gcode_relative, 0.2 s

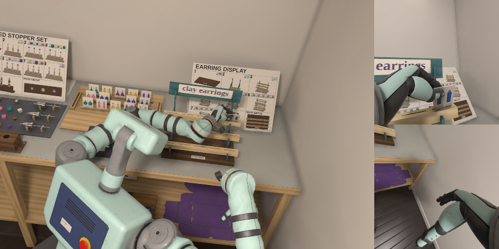R 357 -351 195, -23 13 -96, 84 -48 -26, 81, tips 13 -10 103, 18 89 104, 3 90 105. L 759 -47 199, 81 -38 -45, -59 -58 -57, 0, tips 13 -35 104, 17 -44 106, 3 -44 106. Base. Camera -275 -558 1089, 62 44 -65, 65 -75 11

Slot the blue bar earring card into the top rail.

G4 P0
